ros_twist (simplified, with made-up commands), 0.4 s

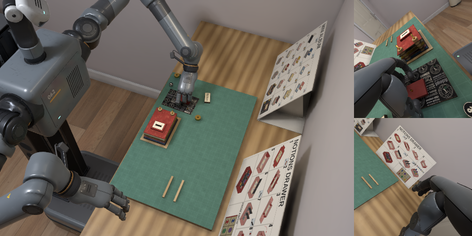R 439 -302 305, -1 0 -100, 97 25 0, 96, tips 17 -13 122, 29 106 123, 6 107 125, -18 107 121. L 428 333 30, 0 1 -100, -17 99 1, 28, tips 17 -16 108, 27 -77 109, 6 -44 75, -13 -40 67. Base. Camera 760 -568 1205, -22 55 -81, 93 38 0

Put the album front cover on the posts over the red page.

right_twist: {linear: {x: 0.000, y: 0.000, z: 0.000}, angular: {x: 0.00, y: 0.00, z: 0.00}}
right_gripper: {position: 0.096}
right_thumb: {thumb_x: 0.000, thumb_y: 0.000, thumb_z: 0.000}
right_index: {index_x: 0.000, index_y: 0.000, index_z: 0.000}
right_middle: {middle_x: 0.000, middle_y: 0.000, middle_z: 0.000}
right_ring: {ring_x: 0.000, ring_y: 0.000, ring_z: 0.000}
left_twist: {linear: {x: 0.000, y: -0.002, z: -0.020}, angular: {x: 0.00, y: 0.00, z: 0.00}}
left_gripper: {position: 0.028}
left_thumb: {thumb_x: 0.000, thumb_y: 0.000, thumb_z: 0.000}
left_index: {index_x: 0.000, index_y: 0.000, index_z: 0.000}
left_middle: {middle_x: 0.000, middle_y: 0.000, middle_z: 0.000}
left_ring: {ring_x: 0.000, ring_y: 0.000, ring_z: 0.000}
cmd_vel: {linear: {x: 0.000, y: 0.000}, angular: {z: 0.000}}
